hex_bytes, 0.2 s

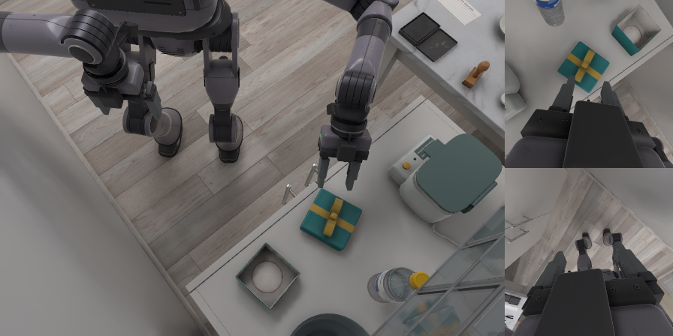R -236 655 379, 0 100 0, -100 0 10, 94. L 187 757 261, -5 81 -58, -100 0 8, 51. Camera 873, 1 93 36, 100 -1 0

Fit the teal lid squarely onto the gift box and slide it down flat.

8008008008008008000007E47C698C809877813754
